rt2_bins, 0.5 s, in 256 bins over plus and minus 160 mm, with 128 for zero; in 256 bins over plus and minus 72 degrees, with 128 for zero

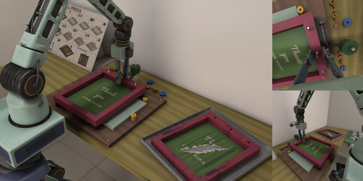R 526 -11 879, -2 0 -100, 100 -1 -2, 35. Base. Camera -387 -781 1621, 66 49 -56, 62 -79 3

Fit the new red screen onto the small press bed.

0 128 128 120 128 127 128 217 128 128 128
